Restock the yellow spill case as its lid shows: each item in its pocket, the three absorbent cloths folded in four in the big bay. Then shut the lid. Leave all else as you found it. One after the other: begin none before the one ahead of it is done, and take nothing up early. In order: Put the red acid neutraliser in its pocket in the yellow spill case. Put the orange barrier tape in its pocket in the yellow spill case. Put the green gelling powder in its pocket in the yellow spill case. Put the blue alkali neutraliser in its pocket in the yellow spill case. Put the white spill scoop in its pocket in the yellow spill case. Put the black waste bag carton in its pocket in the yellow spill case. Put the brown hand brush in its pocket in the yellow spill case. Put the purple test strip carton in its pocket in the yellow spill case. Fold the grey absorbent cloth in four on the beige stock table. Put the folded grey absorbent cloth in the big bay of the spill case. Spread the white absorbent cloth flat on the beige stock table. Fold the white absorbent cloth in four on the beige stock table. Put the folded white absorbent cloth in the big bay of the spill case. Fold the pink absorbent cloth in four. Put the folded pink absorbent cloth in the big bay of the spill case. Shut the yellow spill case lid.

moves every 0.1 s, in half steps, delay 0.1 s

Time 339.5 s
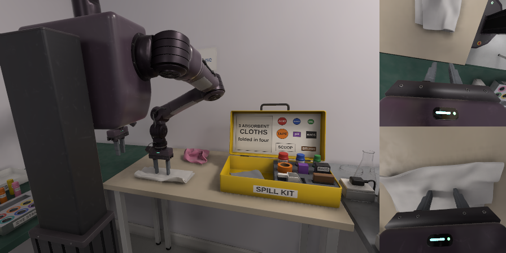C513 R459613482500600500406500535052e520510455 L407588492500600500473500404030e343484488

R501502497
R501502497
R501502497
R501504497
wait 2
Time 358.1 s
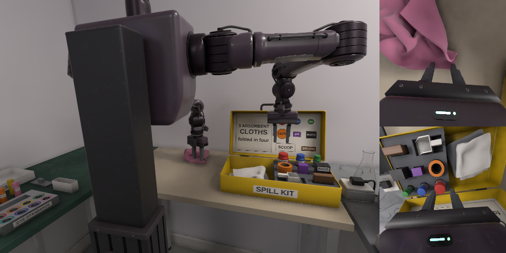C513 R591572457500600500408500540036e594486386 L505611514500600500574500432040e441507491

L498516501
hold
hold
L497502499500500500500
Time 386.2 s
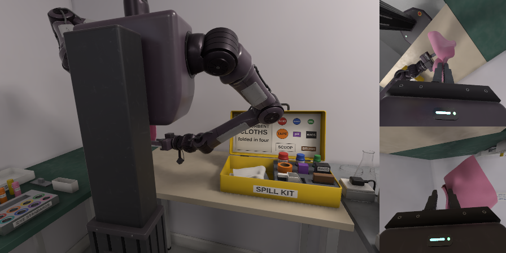C513 R449576497417508555445500416027e567532433 L446524492500600500463500593004e375439472

hold
hold
hold
hold
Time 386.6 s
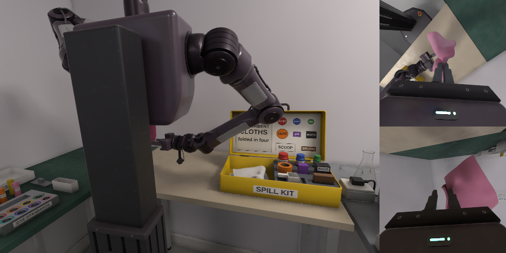C513 R449576497417508555445500416027e567532433 L446524492500600500463500593004e375439472

hold
R499500498502500499473
R497500499
R496500500
R496498501
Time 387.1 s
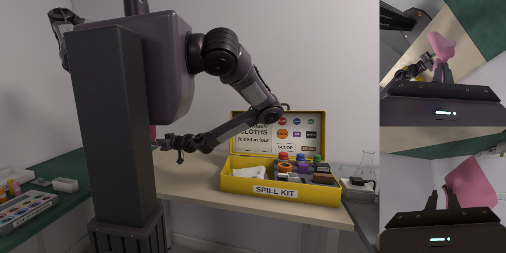C513 R449576497417508555445500416027e567532433 L446524492500600500463500593004e375439472

hold
hold
hold
hold
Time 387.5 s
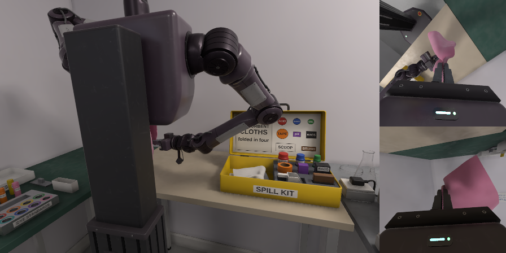C513 R449576498417508555445500416003e566532433 L446524492500600500463500593004e375439472

hold
hold
hold
hold
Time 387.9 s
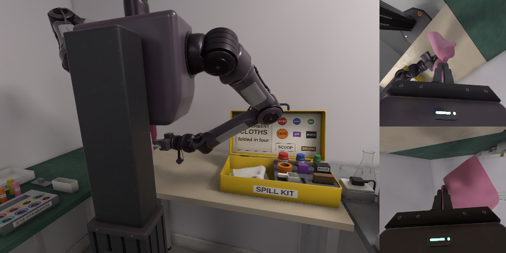C513 R449576498417508555445500416003e566532433 L446524492500600500463500593004e375439472

hold
hold
hold
hold
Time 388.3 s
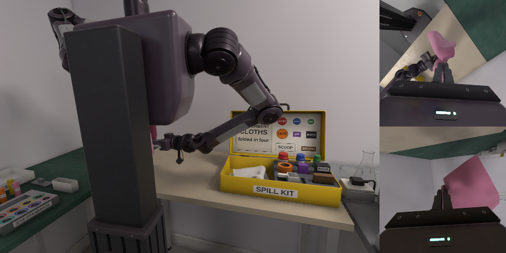C513 R449576498417508555445500416003e566532433 L446524492500600500463500593004e375439472

hold
hold
hold
hold
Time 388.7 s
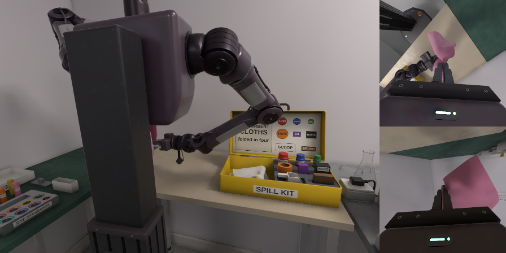C513 R449576498417508555445500416003e566532433 L446524492500600500463500593004e375439472

R505494496496498495500 L496500500502502493500
R512488493490498487500 L490502502503506486500
R520482492488496481500 L483504505505510479500e439536477
R523480489487494477500 L481506506507512474500
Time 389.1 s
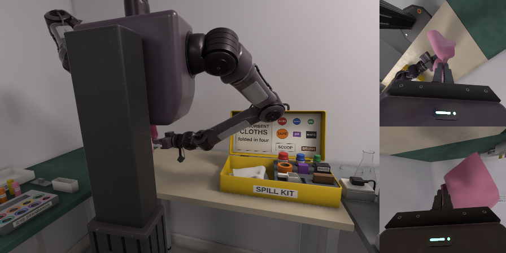C513 R450575497417514554446500416003e569529433 L445524492505600501466501594004e370442471

R525478488485492474500 L481506506507512474500
R526478490485492474500e527436515 L483506505507512474500
R528478489486494475500e522438517 L483504507507512474500e440588472
R528478489486494475500 L483506507506512476500
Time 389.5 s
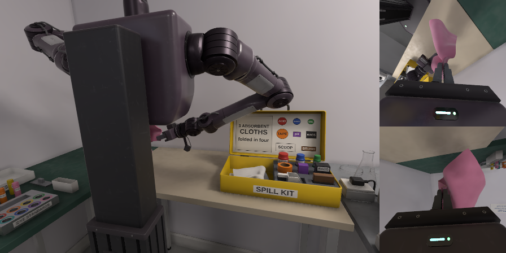C513 R456570495419535547450501413003e576516435 L440526494526597504475502597004e353456463

R526478490485492474500 L484508504506512476500
R525476488485492474500 L486506503507514474500
R525474488485494474500 L486508503507514474500
R524474490485494474500 L486510503507512474500
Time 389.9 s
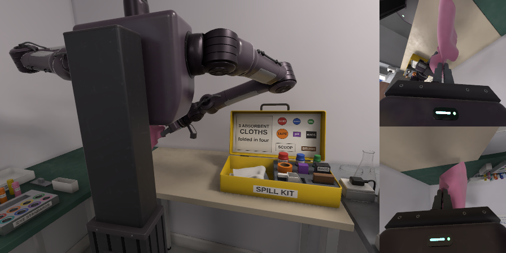C513 R462566493426555538454501411003e580504438 L437528496545589505485502599004e342477454

R522470489485492474500 L487510505505512474500
R523468489487492473500 L489512504500514474500e490544459
R522466489490492474500 L491516504499514475500
R520464490490492474500 L490518502499512475500
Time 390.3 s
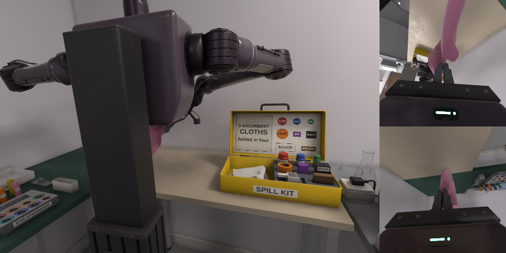C513 R467559491438573529458500409003e578492443 L434530498563578502495501600004e339492444

R520462490487492473500e468436534 L493516503500512472500
R518460491487492473500 L494520502498514473500
R515462490489492472500 L496520501499514475500e498488494
R515462490489492472500 L498520501499514475500e500484500
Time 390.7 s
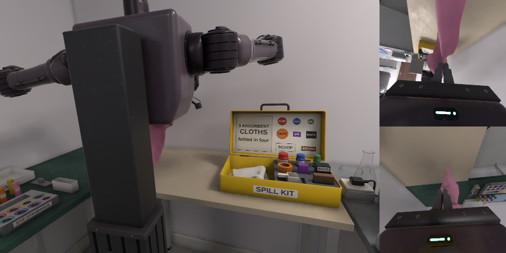C513 R472551490453586519463501407003e573479449 L431535499577563494506502600004e338496438

R512460493489492472500 L502520499498514473500e499480513
R510458494489492472500 L504520499500512472500e500476515
R503452492489494472500e437434521 L507530497499510475500e507478528
R500444494489496472500e427412512 L512540497497510475500e508478542
